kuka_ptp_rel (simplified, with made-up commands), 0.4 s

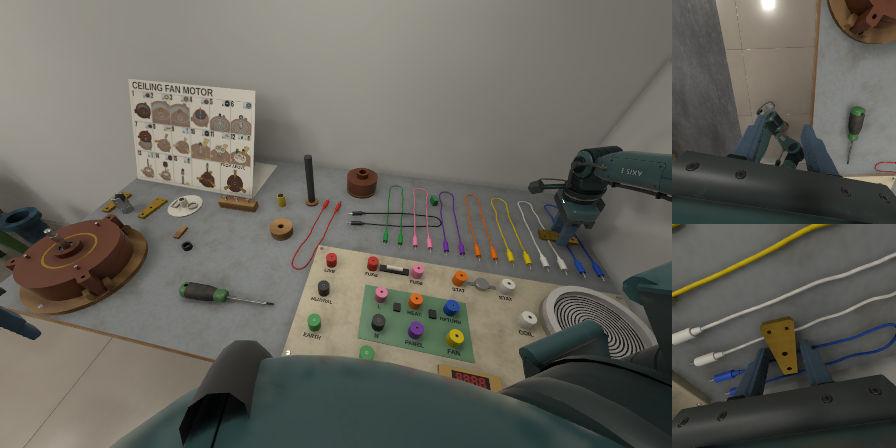R joints 90 77 -123 52 -81 67 -77, 340 -715 17, -13 -17 -98, 79 -61 0, 41. L joints 132 80 -127 129 -82 89 -89, 331 327 182, 0 0 -100, 70 -71 1, 46. Torso joints 397. Base. Head -18 46. Camera 106 -26 506, 66 -22 -72, -32 -95 0

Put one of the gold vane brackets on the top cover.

R: PTP_REL {A1 -0.39, A2 -0.21, A3 -0.01, A4 -0.39, A5 0.36, A6 -0.24, A7 -0.22}
R: GRIP(1.3)
L: PTP_REL {A1 -0.02, A2 -0.06, A3 0.00, A4 -0.02, A5 0.02, A6 -0.03, A7 0.02}
